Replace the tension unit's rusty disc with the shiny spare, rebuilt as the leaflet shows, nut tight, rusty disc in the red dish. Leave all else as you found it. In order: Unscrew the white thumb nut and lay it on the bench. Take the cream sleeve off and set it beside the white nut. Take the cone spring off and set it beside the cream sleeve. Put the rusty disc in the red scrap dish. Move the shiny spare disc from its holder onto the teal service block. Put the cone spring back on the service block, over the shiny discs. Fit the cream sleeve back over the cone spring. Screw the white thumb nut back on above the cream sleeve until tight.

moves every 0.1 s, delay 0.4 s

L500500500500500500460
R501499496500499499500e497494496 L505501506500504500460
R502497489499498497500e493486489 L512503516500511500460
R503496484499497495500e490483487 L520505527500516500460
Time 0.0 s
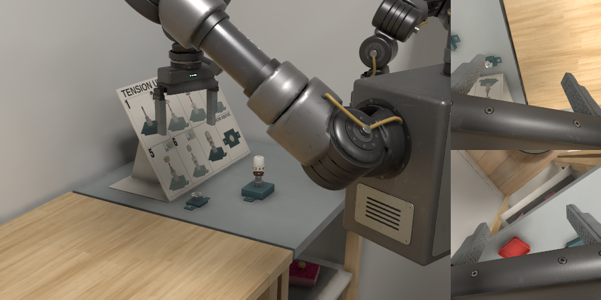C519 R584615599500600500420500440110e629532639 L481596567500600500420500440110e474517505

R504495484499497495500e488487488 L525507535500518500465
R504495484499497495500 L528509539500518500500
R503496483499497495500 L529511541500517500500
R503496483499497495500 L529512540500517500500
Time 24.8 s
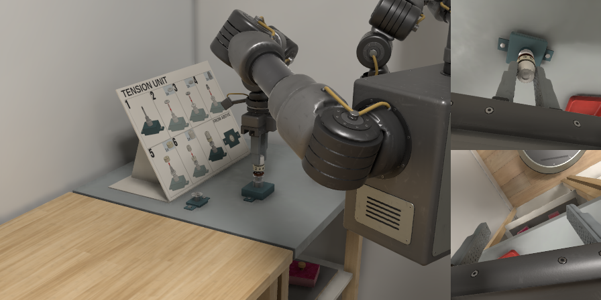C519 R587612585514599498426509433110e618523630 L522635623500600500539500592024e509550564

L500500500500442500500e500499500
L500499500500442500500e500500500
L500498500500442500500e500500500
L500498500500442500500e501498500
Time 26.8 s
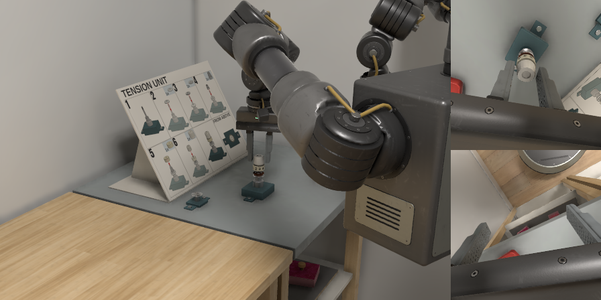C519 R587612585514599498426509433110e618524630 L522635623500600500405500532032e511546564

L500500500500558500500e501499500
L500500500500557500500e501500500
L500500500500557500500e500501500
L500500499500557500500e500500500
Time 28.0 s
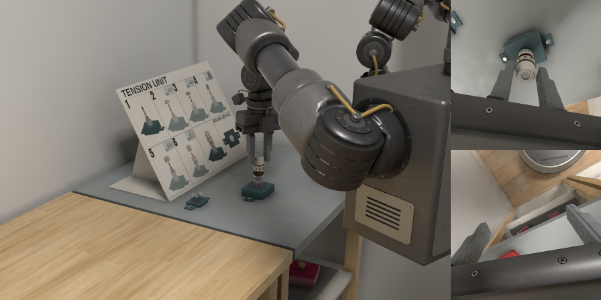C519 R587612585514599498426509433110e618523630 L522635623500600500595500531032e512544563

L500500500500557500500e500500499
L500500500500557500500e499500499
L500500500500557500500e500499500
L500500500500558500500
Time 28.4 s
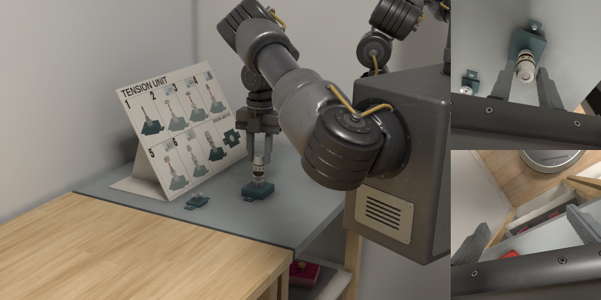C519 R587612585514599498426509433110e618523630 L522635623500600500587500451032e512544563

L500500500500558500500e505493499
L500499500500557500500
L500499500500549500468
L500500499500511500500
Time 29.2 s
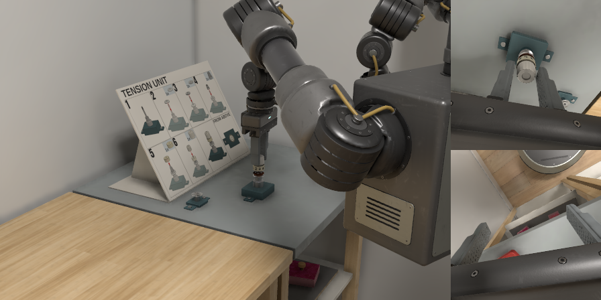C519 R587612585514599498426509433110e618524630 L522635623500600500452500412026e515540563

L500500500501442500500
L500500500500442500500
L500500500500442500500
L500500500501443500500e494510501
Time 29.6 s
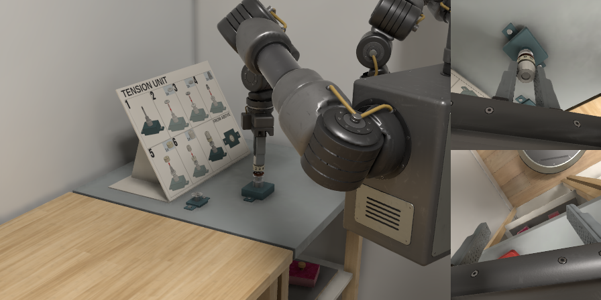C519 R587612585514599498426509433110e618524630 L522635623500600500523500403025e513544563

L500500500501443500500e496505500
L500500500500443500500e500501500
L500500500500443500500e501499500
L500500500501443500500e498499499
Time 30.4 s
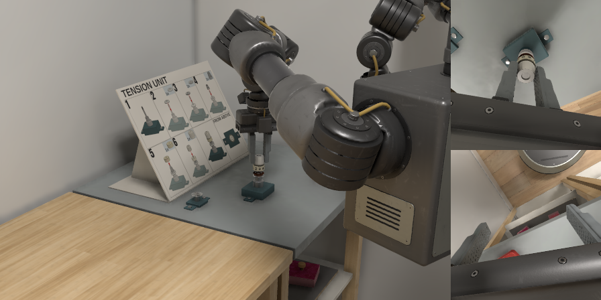C519 R587612585514599498426509433110e618524630 L522635623500600500594500533025e509550564

L500500500500442500500e500500500
L500500500500443500500e500501500
L500500500500443500500e499500499
L500500500500443500500e500499500
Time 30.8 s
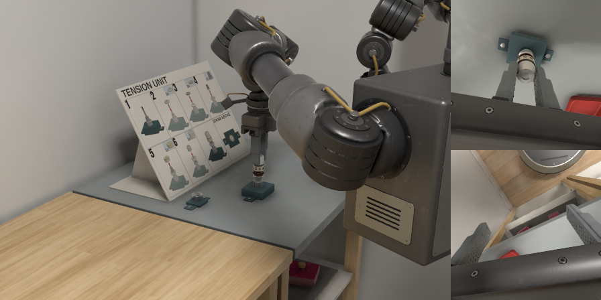C519 R587612585514599498426509433110e618523630 L522635623500600500549500587025e509550564

L500499500500443500500e499501500
L500499500500442500500e500500500
L500498500500442501500e501498499
L500497500500443501500e501496499
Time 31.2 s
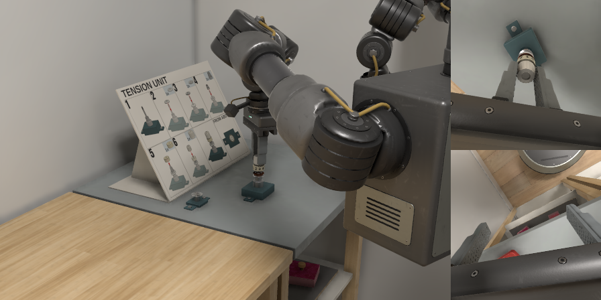C519 R587612585514599498426509433110e618524630 L522635623500600500459500591025e509550564

L500496500500444500500e500497499
L501498500500443500500e498502499
L500500500500447500500e498502499
L500500500500466500500
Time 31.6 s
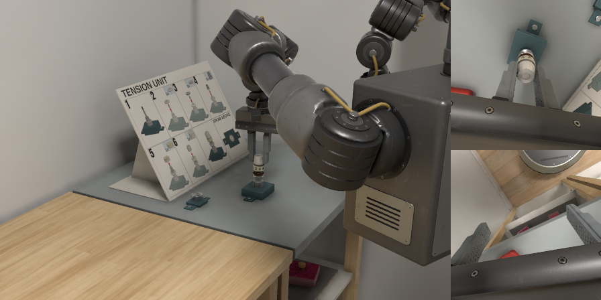C519 R587612585514599498426509433110e618524630 L522635623500600500405500530025e509550564

L500500499500487500500
hold
hold
L501492500500508500500
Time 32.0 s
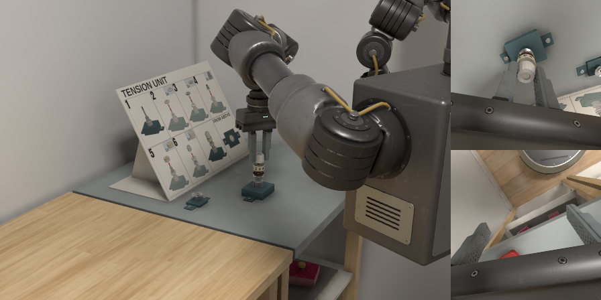C519 R587612585514599498426509433110e618523630 L522634623500600500408500461025e509550564

L504486501500516500500
L514487502500520500500
L524495502500520500500
L534508503500520500500
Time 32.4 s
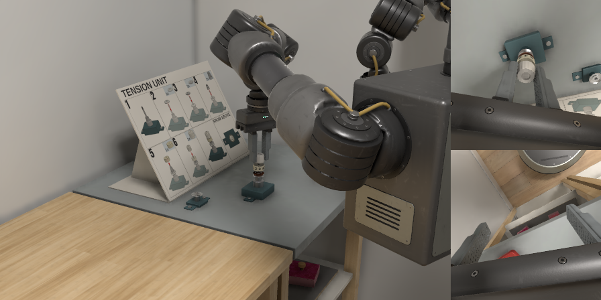C519 R587612585514599498426509433110e618523630 L522634623500600500413500451025e509550564

L538519505500520500500
L536530505500520500500
L531537504500520500500e520519511
L520539502501519500500e514519509
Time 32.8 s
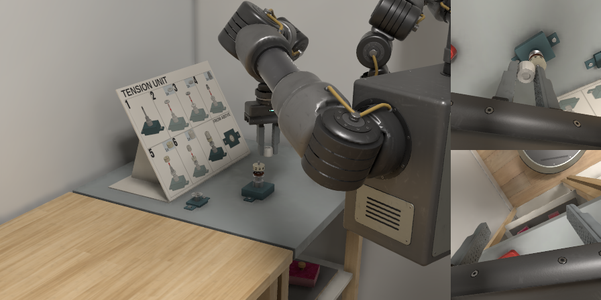C519 R587612585514599498426509433110e618523630 L529630624500600500403500478025e513547565

L511538501501519500500
L504531500500520500500
L501522500500519500500e500516503
L500511500500512500500e499511502
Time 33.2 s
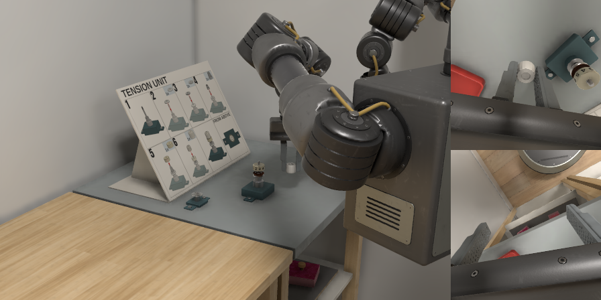C519 R587612585514599498426509433110e618524630 L543643626500600499400500507025e522553569

L500504500500504500515
hold
hold
hold
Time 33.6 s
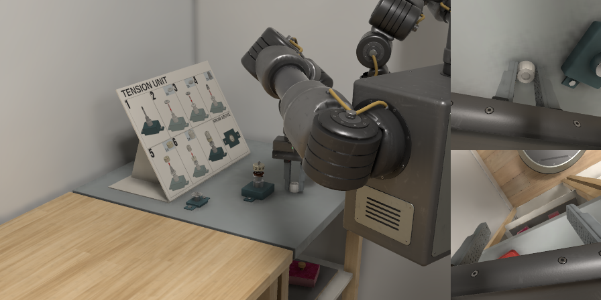C519 R587612585514599498426509433110e618524630 L545655626500600500406500533025e525560572

L500500500
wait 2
L500488500500500500503
L499476499
L495464499500501500500
L489459498500503500500
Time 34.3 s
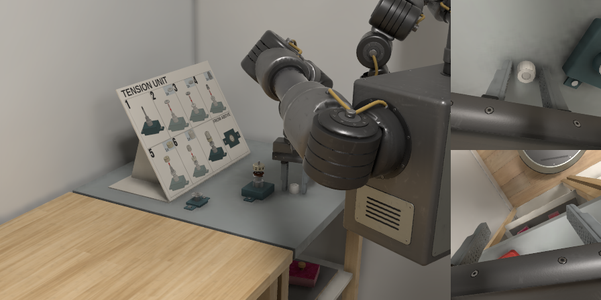C519 R587612585514599498426509433110e618523630 L545656626500600500406500534040e525562572

L478458497500503500500
L470464496500503500500
L462472496500503500500
L460481495500503500500
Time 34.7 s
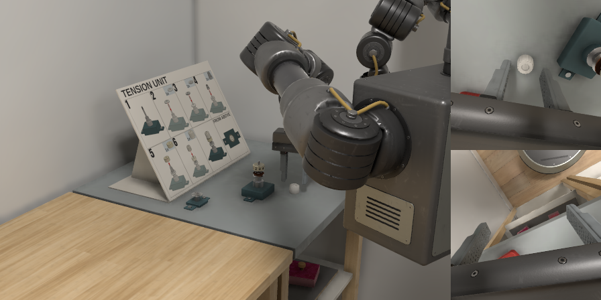C519 R587612585514599498426509433110e618524630 L545647626500600500406500535043e524556570

L467494496500502500500
L477505497500502500500e488499495
L489515499500503500500
L496518499500503500500
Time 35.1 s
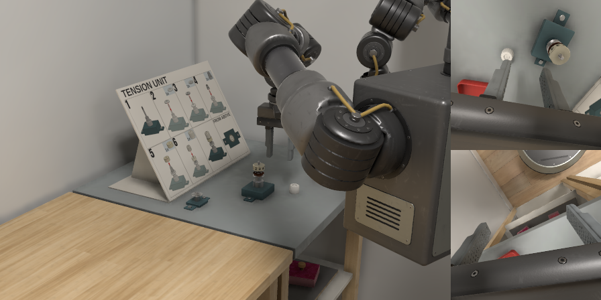C519 R587612585514599498426509433110e618524630 L533632624500600500408500539043e517545565

L499519500500503500500
L500516500500503500500
L500510500
hold
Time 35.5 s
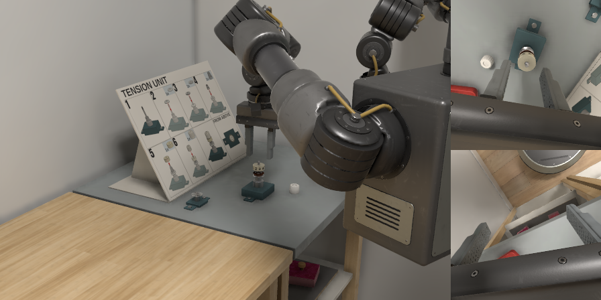C519 R587612585514599498426509433110e618523630 L522632623500600500410500543043e511545563

hold
hold
L500500500500500500483
hold
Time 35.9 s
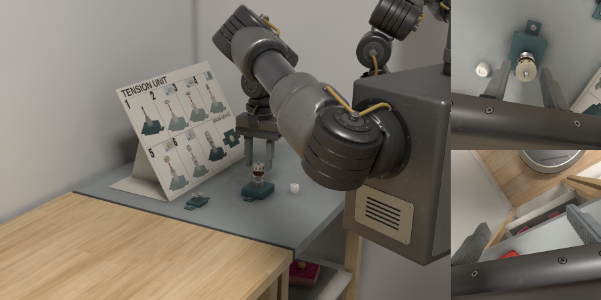C519 R587612585514599498426509433110e618523630 L522639623500600500411500546043e510549564

hold
hold
hold
hold
L500493500
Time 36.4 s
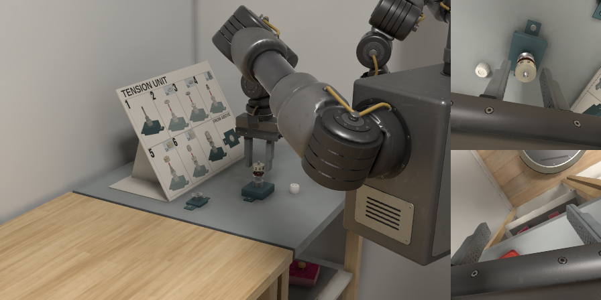C519 R587612585514599498426509433110e618523630 L522639623500600500411500546036e510549564

L500481500
L502475498
L506478496
L514490491
L526502486
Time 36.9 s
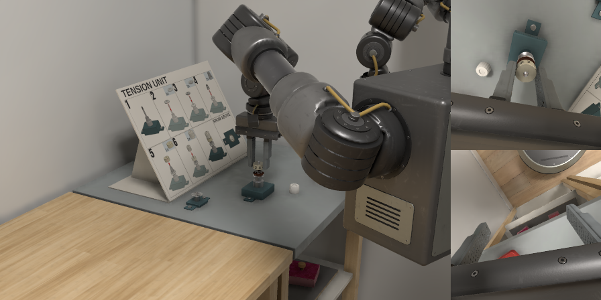C519 R587612585514599498426509433110e618524630 L522637623500600500411500546029e510548564

L532518482e499503501
L532532482
L526541485
L517545490
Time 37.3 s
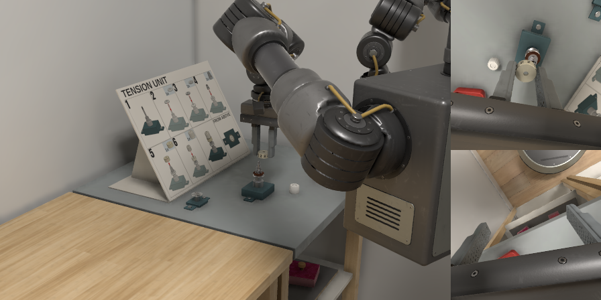C519 R587612585514599498426509433110e618523630 L525630621500600500411500546029e510543562

L508541495
L503531498
L501519500
L500508500
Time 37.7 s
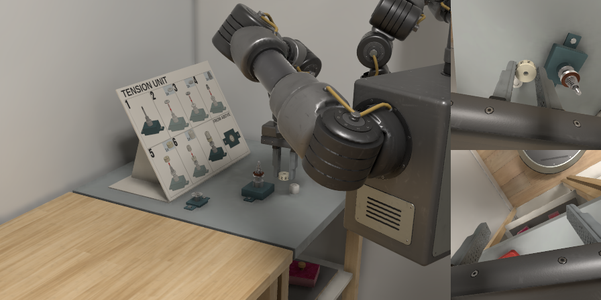C519 R587612585514599498426509433110e618524630 L537642614500600500411500546029e510548564

L500502500500500500513
hold
hold
hold
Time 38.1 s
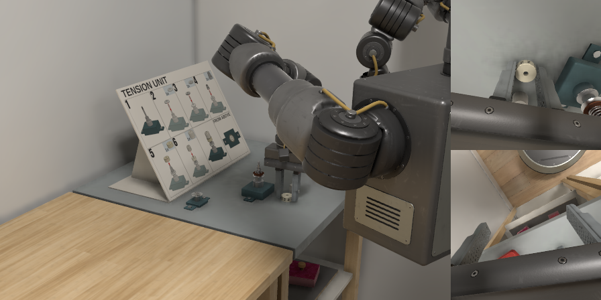C519 R587612585514599498426509433110e618523630 L540656613500600500411500546029e510558566

hold
hold
hold
hold
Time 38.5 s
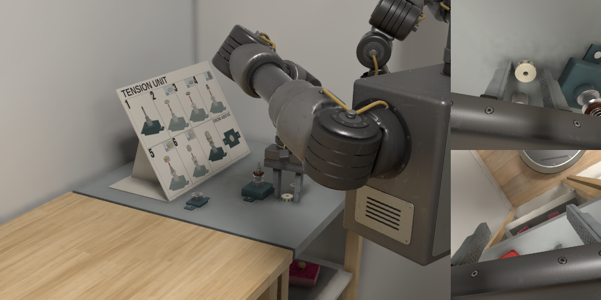C519 R587612585514599498426509433110e618524630 L540656613500600500411500546042e510558567

L500488500500500500492
L499474500e501479495
L496462502
R500499499 L491457505
L481457510
L472462515
L468473518
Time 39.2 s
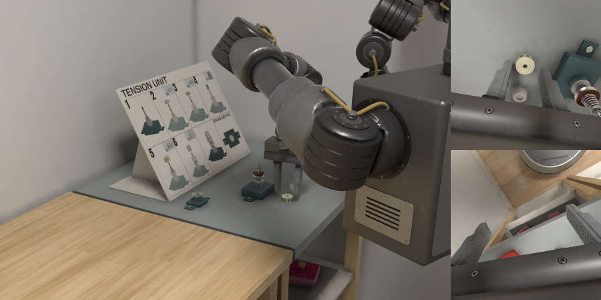C519 R587612585514599498426509433110e618524630 L539649613500600500411500546034e510554566

L469486518
L478500513
L487511508
L495519503
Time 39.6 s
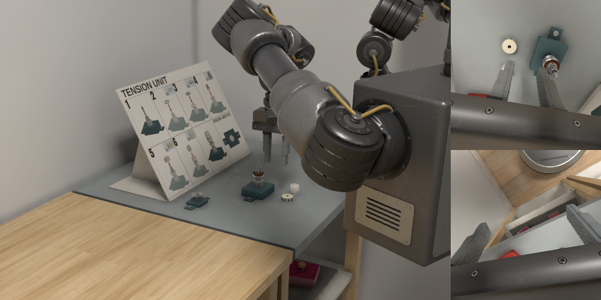C519 R587612585514599498426509433110e618524630 L530632618500600500411500546034e510544562

L498522501e498512504
L500521499e498510503
L500518499
L501510500
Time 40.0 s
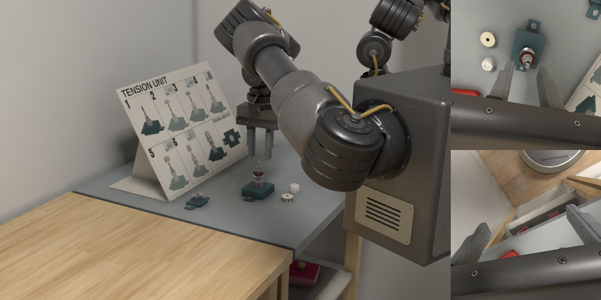C519 R587612585514599498426509433110e618523630 L522633623500600500411500546034e511545563

L500503500
hold
hold
L500500500500500500481
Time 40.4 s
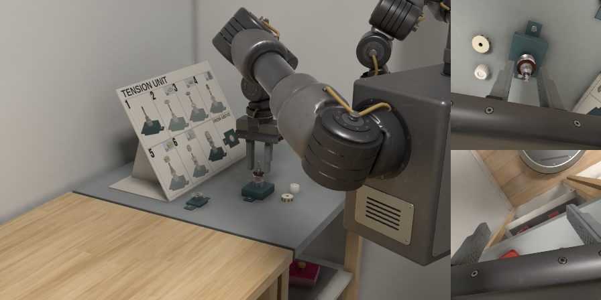C519 R587612585514599498426509433110e618523630 L522641623500600500411500546034e510550565

hold
hold
hold
L500497500
L500488500
